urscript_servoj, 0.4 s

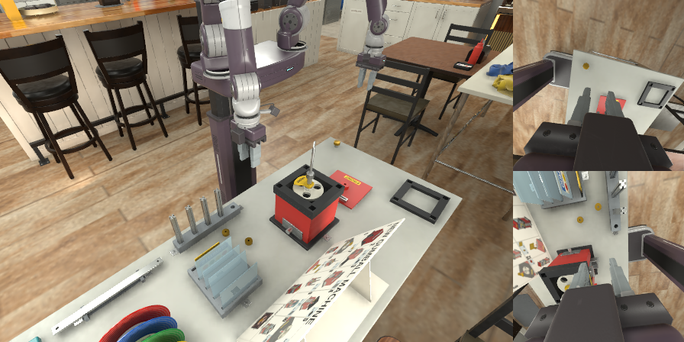R joints 26 16 42 102 1 19 63, 349 -327 285, 0 1 -100, -100 0 0, 40. L joints 23 17 28 113 0 21 70, 354 312 321, 0 0 -100, 100 5 0, 30. Torso joints 868. Base. Camera 835 -742 772, -57 52 -64, 69 73 -2
servoj([0.4540, 0.2820, 0.7334, 1.7889, 0.0259, 0.3385, 1.0934]) # right
rq_move(147) # right
servoj([0.3997, 0.3044, 0.4922, 1.9706, 0.0015, 0.3707, 1.2149]) # left
rq_move(174) # left
set_torso([0.868])
set_base([0.000, 0.000, 0.0000])

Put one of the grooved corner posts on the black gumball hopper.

servoj([0.7337, 0.4126, 0.8265, 1.7516, -0.0058, 0.1491, 0.8571]) # right
servoj([0.3989, 0.3048, 0.4922, 1.9701, -0.0012, 0.3704, 1.2182]) # left
